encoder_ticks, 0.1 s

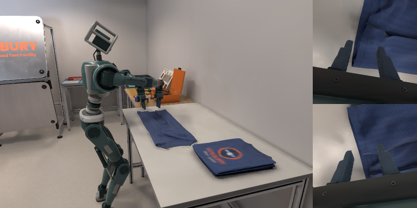R joints 79 -12 -95 40 -94 86 58, 518 62 55, -9 -7 -99, -9 -99 8, 44. L joints 75 34 -97 116 -115 76 80, 386 77 53, 13 -9 -99, -10 -99 7, 44. Torso joints 423. Base. Camera -135 -1533 581, 35 89 -28, 93 -37 -1
2942,1916,969,2506,984,3029,2706,44,2906,2438,942,3368,742,2913,2956,44,423,0,0,2048

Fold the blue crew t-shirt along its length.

2933,1911,965,2493,981,3020,2698,44,2898,2436,936,3361,732,2906,2955,44,423,0,0,2048
